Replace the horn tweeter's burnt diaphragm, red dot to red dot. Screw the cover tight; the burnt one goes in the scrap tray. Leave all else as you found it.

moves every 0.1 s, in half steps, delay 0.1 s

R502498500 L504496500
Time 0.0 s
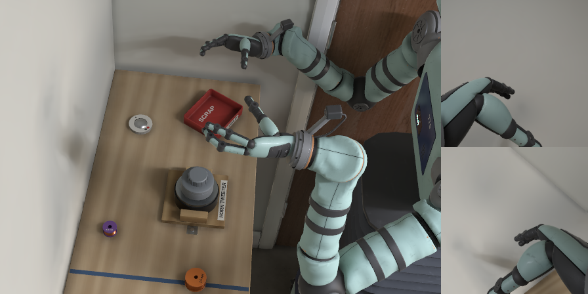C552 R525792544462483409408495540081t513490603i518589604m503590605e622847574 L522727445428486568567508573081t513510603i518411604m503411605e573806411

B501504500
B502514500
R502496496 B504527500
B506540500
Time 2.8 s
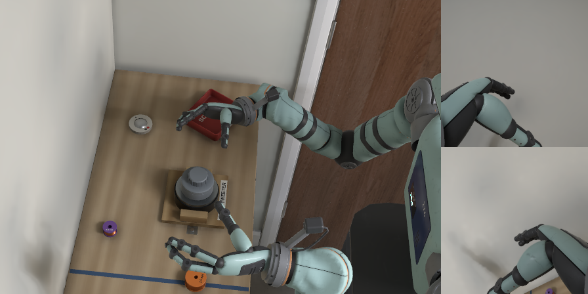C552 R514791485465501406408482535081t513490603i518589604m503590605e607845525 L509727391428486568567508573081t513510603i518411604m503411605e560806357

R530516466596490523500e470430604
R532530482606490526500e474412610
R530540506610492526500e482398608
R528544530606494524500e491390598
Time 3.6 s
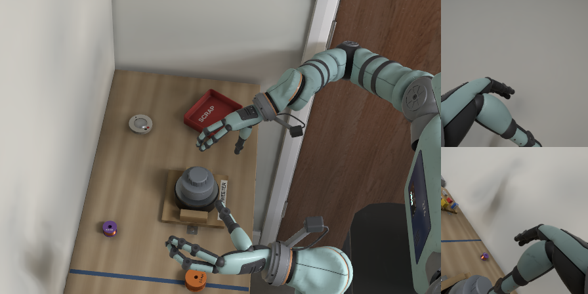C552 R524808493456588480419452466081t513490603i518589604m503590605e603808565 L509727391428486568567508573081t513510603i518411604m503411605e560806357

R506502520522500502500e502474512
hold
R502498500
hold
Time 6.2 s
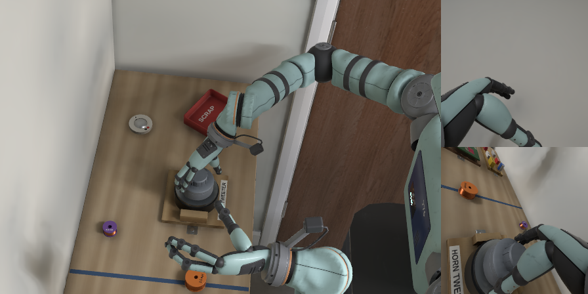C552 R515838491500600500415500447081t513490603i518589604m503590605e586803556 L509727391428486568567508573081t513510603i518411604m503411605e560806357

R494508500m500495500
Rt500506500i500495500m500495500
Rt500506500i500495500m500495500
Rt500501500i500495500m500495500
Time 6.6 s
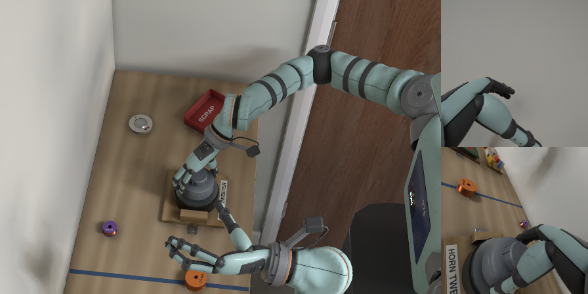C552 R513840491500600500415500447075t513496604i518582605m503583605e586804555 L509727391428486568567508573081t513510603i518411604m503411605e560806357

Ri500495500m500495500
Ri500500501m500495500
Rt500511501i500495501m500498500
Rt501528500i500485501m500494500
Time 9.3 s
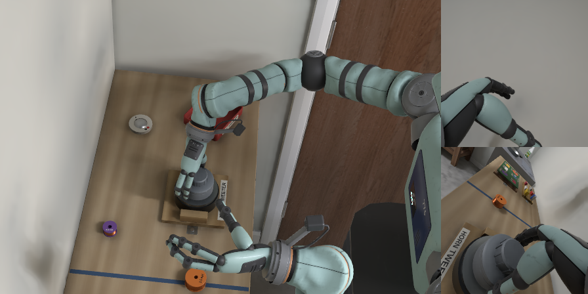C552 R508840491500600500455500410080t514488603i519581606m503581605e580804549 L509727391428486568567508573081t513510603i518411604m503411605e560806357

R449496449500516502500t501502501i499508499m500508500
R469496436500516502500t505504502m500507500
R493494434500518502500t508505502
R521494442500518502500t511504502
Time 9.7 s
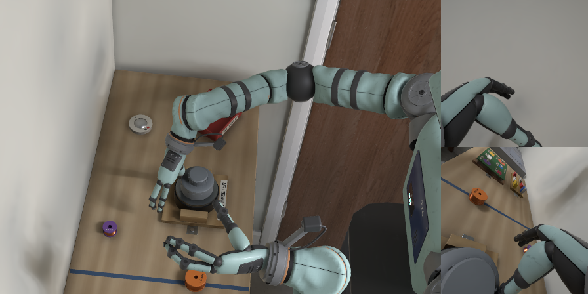C552 R498840481501600500446500416081t505489602i518588605m503589605e572802539 L508727391428486568567508573081t513510603i518411604m503411605e560806357

R543496459500518502500t513501502
R554500485500518500500t512496500
R558500509498518500500t508494499
R552498533498516500500t504491497
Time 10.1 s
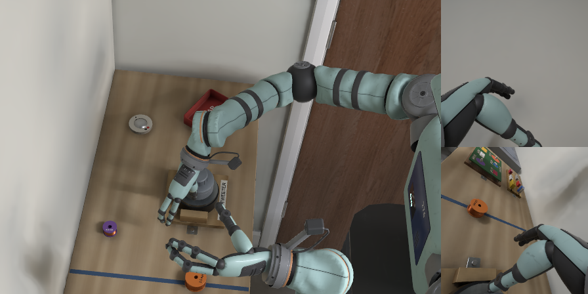C552 R506839473500600501436501423079t518497606i518588605m503589605e573803540 L509727390428486568567508573081t513510603i518411604m503411605e560806357

R539498551500516500500t500491497
R517498562500516500500t496492497
R497498566500516500500t494493498
R471496560500516500500t491497499
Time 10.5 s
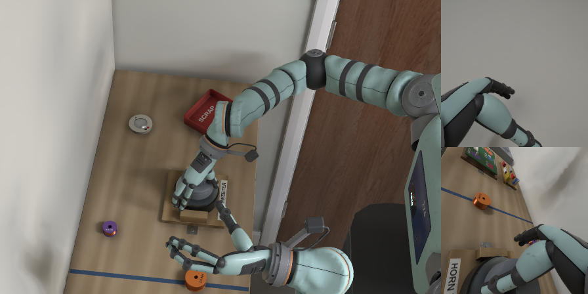C552 R513839484500600500427500432081t525486602i518588605m503589605e581803550 L509727391428486568567508573081t513510603i518411604m503411605e560806357

R449496547500514500500t489501500
R436498523500514500500t490508503
R434498497500516500500t493513505
R444496471500516500500t499515507
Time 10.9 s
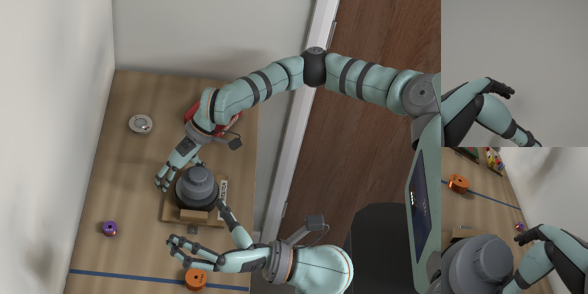C552 R502839493500600500419500441081t510478598i518588605m503589605e580802550 L509727392428486568567508573081t513510603i518411604m503411605e560806357

R461496453502516500500t502514505
R485496444502518502500t506511504
R509496444500518504500t508508503
R533496454498518502500t511503502
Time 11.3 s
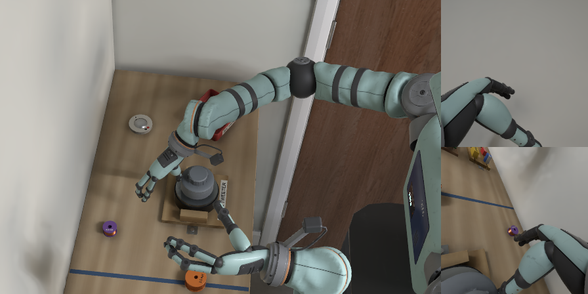C552 R494839483501600501413501451080t504497604i518588605m503589605e572801541 L509727391428486568567508573081t513510603i518411604m503411605e560806357

R548496471500516502500t510499501
R556496495500516502500t507496500
R558498517500516500500t504492498
R549498541500516500500t500491497
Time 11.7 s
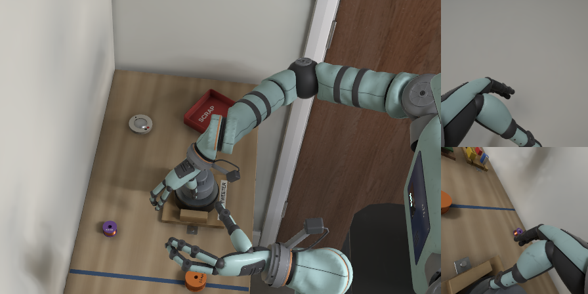C552 R504839478499600500407499462076t518500606i518588605m503589605e574802542 L509727390428486568567508573081t513510603i518411604m503411605e560806357

R535496553500514500500t497491497
R517496540500508498500t494492498
R504498520t491496499
Rt491500499
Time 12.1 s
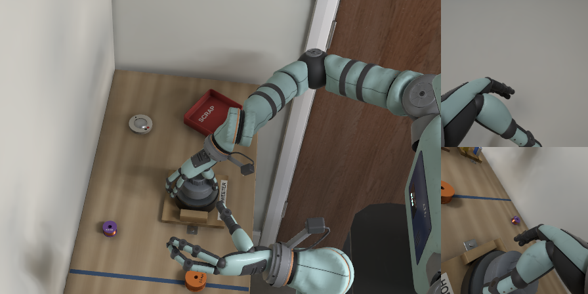C552 R511839486500600500404500471081t521488602i518588605m503589605e580802550 L510727391428486568567508573081t513510603i518411604m503411605e560806357

Rt491502500
Rt491504501
Rt491507502
Rt492508502
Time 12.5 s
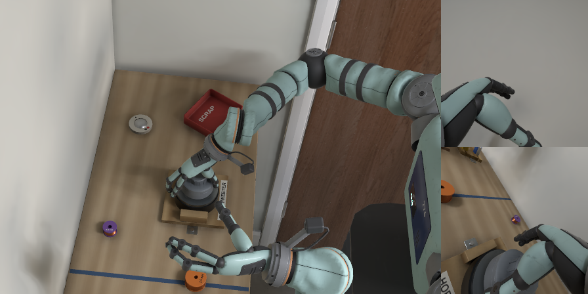C552 R511839486500600500404500471081t517487602i518588605m503589605e580802550 L509727390428486568567508573081t513510603i518411604m503411605e560806357

Rt491509501
R494496512500502500500t491509501
R485496538500508500500t490508500
R471494558500512500500t489507500
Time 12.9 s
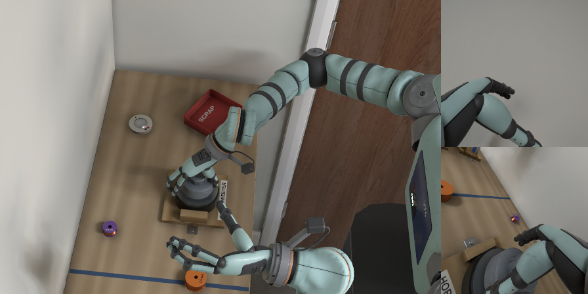C552 R511839488500600500404500473081t517489602i518588605m503589605e581802551 L510727390428486568567508573081t513510603i518411604m503411605e560806357

R449494555500512500500t488509500
R433496535500514500500t492510501
R432494505500516500500t501506501
R442492481502516500500t504503501
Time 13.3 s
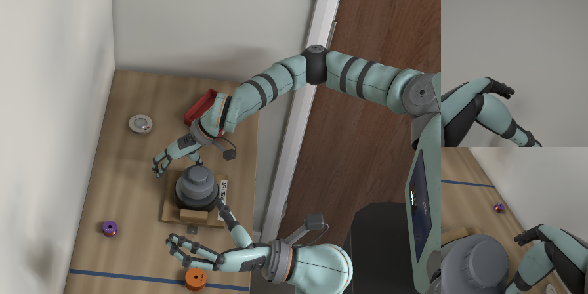C552 R501839498500600500401500483081t503494602i518588605m503589605e581801551 L509727392428486568567508573081t513510603i518411604m503411605e560806357

R461492463502516500500t506501501
R481492452500516502500t507499501
R503494448500516502500t509497501
R525496450500516502500t510495500
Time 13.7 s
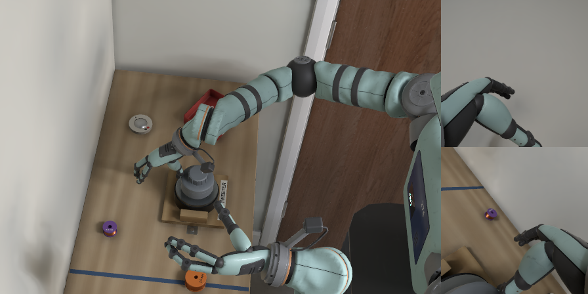C552 R493838490500600500400500495076t506500603i518588605m503589605e573801542 L509727391428486568567508573081t513510603i518411604m503411605e560806357

R545498463500516502500t509492499
R558500485500516500500t505492499
R564500511500514500500
R558498533500514500500t497497499
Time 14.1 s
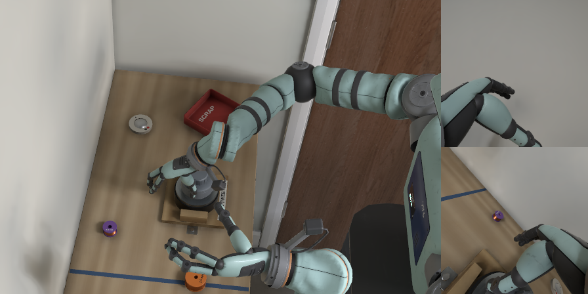C552 R502838483500600500400500507081t520496603i518588605m503589605e572803539 L509727390428486568567508573081t513510603i518411604m503411605e560806357

R543498553500516500500t495499500
R523500566500516498500t493501500
R495500572500514498500t492503501
R469498566502514500500t490507501
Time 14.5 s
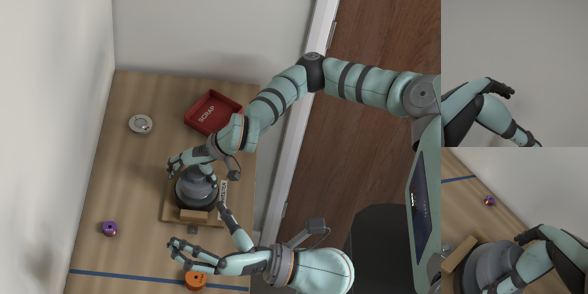C552 R511838494500600500402500519081t520486601i518588605m503589605e579803548 L510727390428486568567508573081t513510603i518411604m503411605e560806357

R447502551502516500500t491510502
R434504531500516500500t496510502
R424500511500516500500
R428496489500516502500t504505502
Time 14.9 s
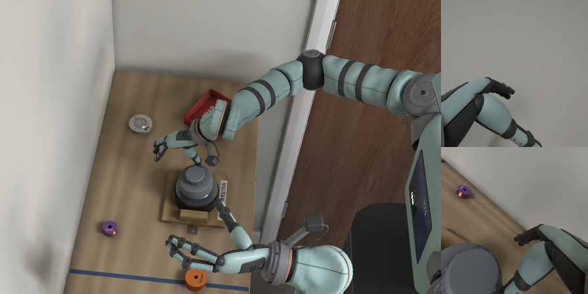C552 R499839504501600500405501530081t507493602i518588605m503589605e578802548 L509727391428486568567508573081t513510603i518411604m503411605e560806357

R453492455502516502500t504499501
R483492430502516502500t504495501
R519494422500516502500t503495500
R549496433500516502500
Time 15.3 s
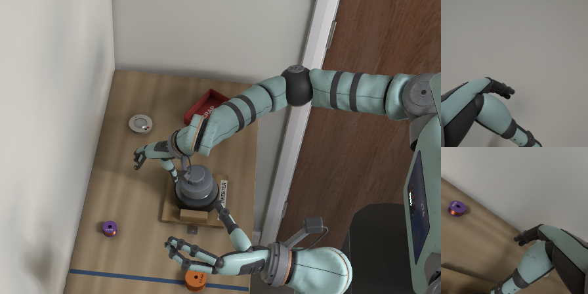C552 R491839493500600500409500542081t512492603i518588605m503589605e569801535 L509727391428486568567508573081t513510603i518411604m503411605e560806357

R573496459500516500500t501498500
R586498489500516500500e516518518
R588498525500516500500
R573498541500514498500
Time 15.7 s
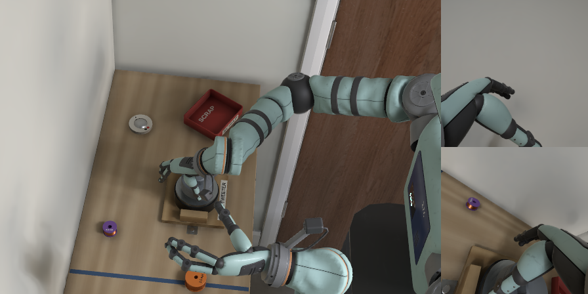C552 R506838486499600500415499553081t513489603i518588605m503589605e570805533 L509727390428486568567508573081t513510603i518411604m503411605e560806357

R540494529
R512494512
hold
hold
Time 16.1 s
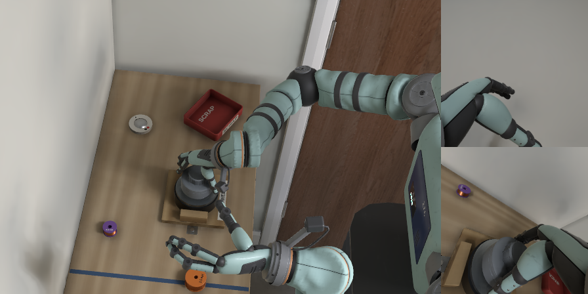C552 R513838491499600500418499557081t513489603i518588605m503589605e574807540 L509727391428486568567508573081t513510603i518411604m503411605e560806357

R502496500
hold
hold
hold
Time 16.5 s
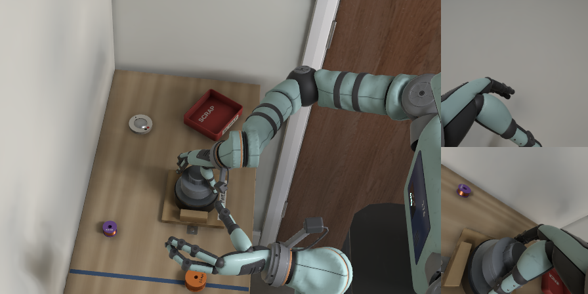C552 R513838491500600500418500557081t513489603i518588605m503589605e574806540 L509727391428486568567508573081t513510603i518411604m503411605e560806357

hold
R502498502
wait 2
R504498500t500503501i500499500m500499500
R506500500t500507502i500495501m500495500
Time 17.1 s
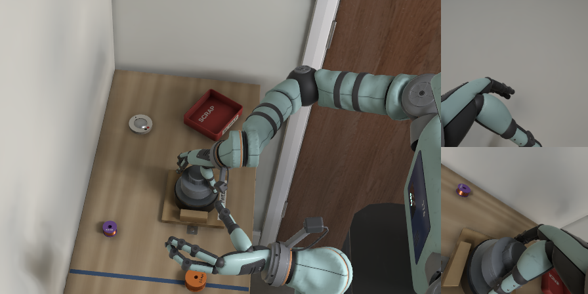C552 R513838492500600500418500557081t513489603i518588605m503589605e574806540 L509727391428486568567508573081t513510603i518411604m503411605e560806357

R504500500t500506501i500495500
Rt500505500i500502499m500495500
Rt499500500m500495500
Rm500495500
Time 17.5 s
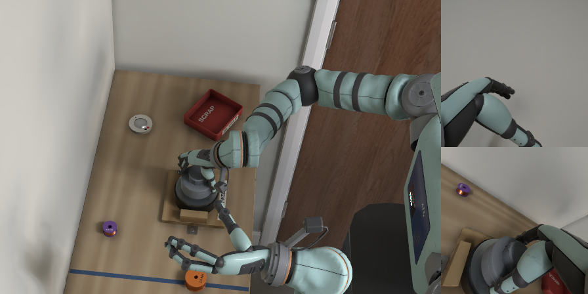C552 R513838492500600500418500557077t513495604i518585606m503584605e574807540 L509727391428486568567508573081t513510603i518411604m503411605e560806357

Rt500499500m500495500
Rm500495500
Rm500499500
R504498500t500508502i499497501m500498500
Rt500516503i499492502m500496500
Rt500521502i499488502m500493500
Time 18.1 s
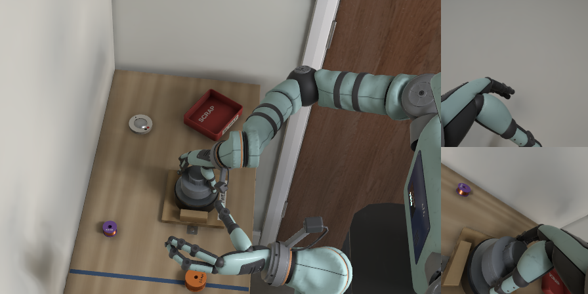C552 R514838492500600500417500557075t513495605i518585606m503580605e575807540 L509727391428486568567508573081t513510603i518411604m503411605e560806357

hold
R502498500500498500500m500492500
R502498500500480500500i500491502m501491500
R502498502500458500500
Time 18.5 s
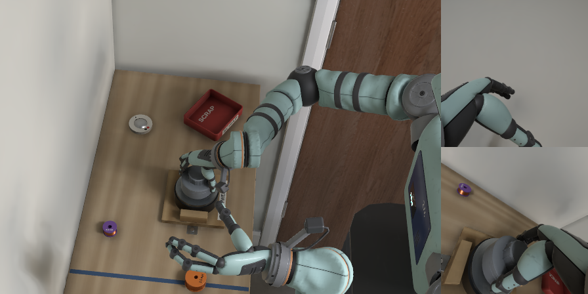C552 R514838491500600500417500556069t513499605i517582606m503580605e575807540 L509727391428486568567508573081t513510603i518411604m503411605e560806357

R502498502498434500500
R502498500498416498500
R502498500500406500500
R502500502500404500500
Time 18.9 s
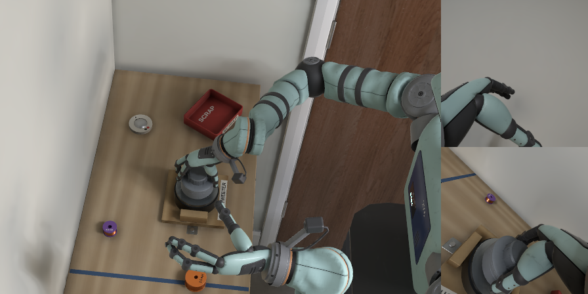C552 R514838491500600500401500513071t513499605i518584606m503580605e581806548 L509727391428486568567508573081t513510603i518411604m503411605e560806357

R502498502500406500500
R502498500498406500500
R502498500498406498500
R502498500500404498500e482500482
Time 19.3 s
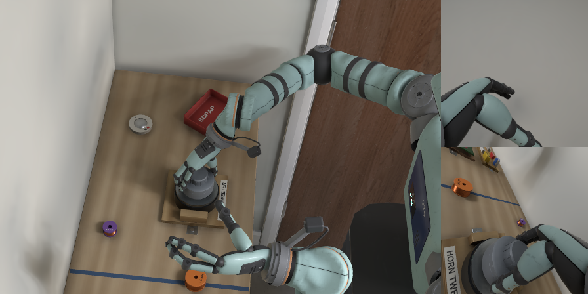C552 R514838492500600501417500444071t512499605i518584606m503580605e586803555 L509727391428486568567508573081t513510603i518411604m503411605e560806357

R502498500500404500500
R502498500500406500500
R502498500500406500500
R502498498500406500500
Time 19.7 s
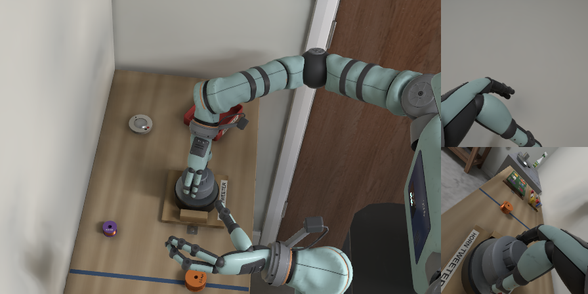C552 R514838492500600500475500403070t512499605i518584606m503580606e580803550 L509727391428486568567508573081t513510603i518411604m503411605e560806357

R502498498502406500500
R502496500502412500500
R502492500502446500500
R504490500502482500500
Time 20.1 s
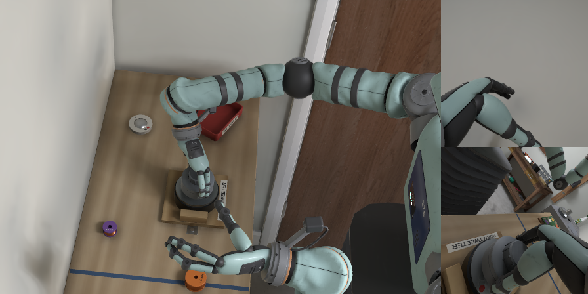C552 R514838492500600499544499410070t512499605i518583606m503580606e569798536 L509727391428486568567508574081t513510603i518411604m503411605e560806357

hold
hold
Rt501516502
hold
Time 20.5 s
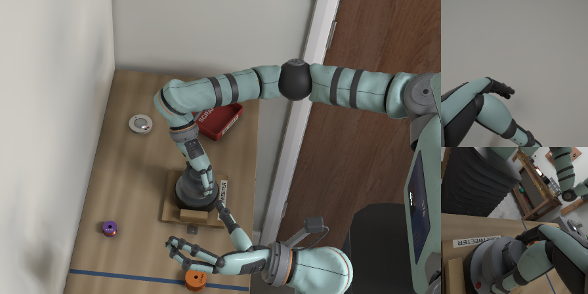C552 R514837492500600500551500414070t513499605i518583606m504579606e567796535 L509727391428486568567508573081t513510603i518411604m503411605e560806357

hold
R502496500
R502486500
R504466500
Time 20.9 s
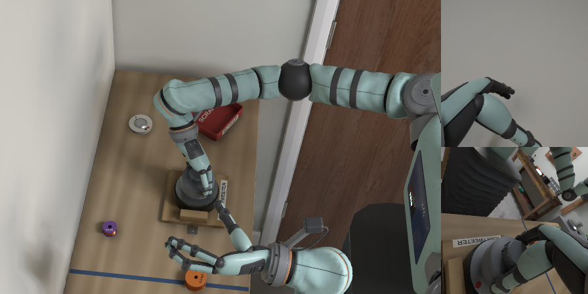C552 R514837491500600500551500414071t513498606i518583606m503579606e567796534 L509727391428486568567508573081t513510603i518411604m503411605e560806357

R490456510500508500500
R466454524500524500500
R450464533498542500500
R447482535498556500500
